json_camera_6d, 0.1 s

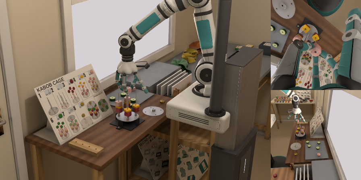R -40 -10 2084, 0 91 40, -80 25 -55, 29, tips 0 -24 146, 108 -35 134, 12 17 147, -14 18 147, -104 -34 136. Base. Camera 1918, 0 -91 -41
{"arm": {"position": [-0.040, -0.010, 2.084], "rotation": [0.605, 0.320, -0.729, -0.796, 0.245, -0.553], "gripper": 0.029, "thumb": [0.000, -0.024, 0.146], "index": [0.108, -0.035, 0.134], "middle": [0.012, 0.017, 0.147], "ring": [-0.014, 0.018, 0.147], "little": [-0.104, -0.034, 0.136]}, "base": [0.000, 0.000, 0.000]}

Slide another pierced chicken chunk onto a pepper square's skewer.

{"arm": {"position": [-0.041, 0.003, 2.090], "rotation": [0.612, 0.318, -0.724, -0.791, 0.249, -0.559], "gripper": 0.015, "thumb": [0.000, -0.021, 0.145], "index": [0.108, -0.035, 0.134], "middle": [0.012, 0.016, 0.147], "ring": [-0.013, 0.015, 0.146], "little": [-0.104, -0.034, 0.136]}, "base": [0.000, 0.000, 0.000]}
